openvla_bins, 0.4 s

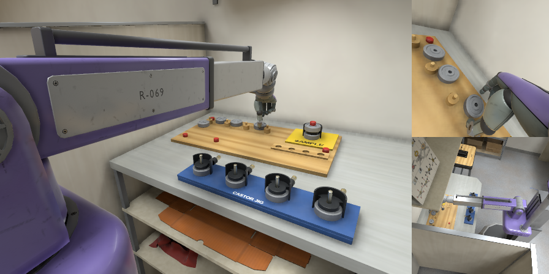R 212 -61 951, 6 92 38, 28 -39 88, 37, tips 15 9 122, 15 85 122, 6 37 86, -9 31 78, -18 32 70. Base. Camera 365, -7 -92 -39

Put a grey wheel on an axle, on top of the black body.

128 132 130 128 128 128 78 128 132 128 128 127 128 128 128 128 128 128 128 128 128 128 128 128 128
